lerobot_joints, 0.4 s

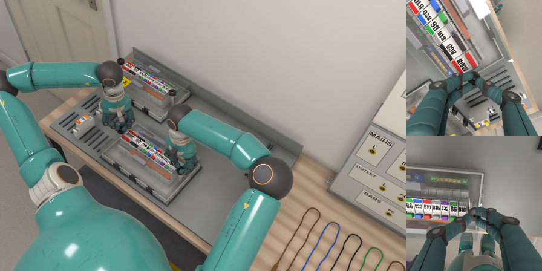R joints 152 31 -97 96 123 -73 166, 399 94 113, 1 -1 -100, 20 -98 1, 4, tips 0 -11 145, 12 10 147, -12 10 147. L joints 76 108 -30 127 -68 93 -164, 380 342 111, 1 0 -100, -85 52 0, 3, tips 0 11 145, 12 -10 147, -12 -10 147. Torso joints 355. Base. Camera -75 -328 1126, 48 35 -80, 65 -76 6
{"right_j1.pos": 151.8, "right_j2.pos": 30.6, "right_j3.pos": -97.4, "right_j4.pos": 95.7, "right_j5.pos": 123.0, "right_j6.pos": -73.3, "right_j7.pos": 166.1, "right_grip.pos": 3, "right_thumb_x.pos": 0.0, "right_thumb_y.pos": -11.0, "right_thumb_z.pos": 144.9, "right_index_x.pos": 11.5, "right_index_y.pos": 10.3, "right_index_z.pos": 146.7, "right_middle_x.pos": -11.5, "right_middle_y.pos": 10.0, "right_middle_z.pos": 146.6, "left_j1.pos": 76.0, "left_j2.pos": 108.4, "left_j3.pos": -30.1, "left_j4.pos": 126.6, "left_j5.pos": -68.1, "left_j6.pos": 92.8, "left_j7.pos": -164.3, "left_grip.pos": 3, "left_thumb_x.pos": 0.0, "left_thumb_y.pos": 10.6, "left_thumb_z.pos": 145.3, "left_index_x.pos": 11.5, "left_index_y.pos": -9.9, "left_index_z.pos": 146.6, "left_middle_x.pos": -11.5, "left_middle_y.pos": -9.8, "left_middle_z.pos": 146.6, "t1.pos": 355.1, "forward.pos": 0.0, "left.pos": 0.0, "turn_left.pos": 0.0}

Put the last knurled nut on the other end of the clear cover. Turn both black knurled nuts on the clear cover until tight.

{"right_j1.pos": 148.9, "right_j2.pos": 31.0, "right_j3.pos": -93.3, "right_j4.pos": 95.7, "right_j5.pos": 119.8, "right_j6.pos": -76.8, "right_j7.pos": 147.3, "right_grip.pos": 7, "right_thumb_x.pos": 0.0, "right_thumb_y.pos": -10.5, "right_thumb_z.pos": 145.1, "right_index_x.pos": 11.5, "right_index_y.pos": 10.8, "right_index_z.pos": 147.4, "right_middle_x.pos": -11.5, "right_middle_y.pos": 14.9, "right_middle_z.pos": 149.2, "left_j1.pos": 76.0, "left_j2.pos": 108.2, "left_j3.pos": -29.4, "left_j4.pos": 126.0, "left_j5.pos": -67.5, "left_j6.pos": 93.7, "left_j7.pos": -144.0, "left_grip.pos": 5, "left_thumb_x.pos": 0.0, "left_thumb_y.pos": 12.9, "left_thumb_z.pos": 146.6, "left_index_x.pos": 11.5, "left_index_y.pos": -10.4, "left_index_z.pos": 147.1, "left_middle_x.pos": -11.5, "left_middle_y.pos": -9.8, "left_middle_z.pos": 146.5, "t1.pos": 355.0, "forward.pos": 0.0, "left.pos": 0.0, "turn_left.pos": 0.0}
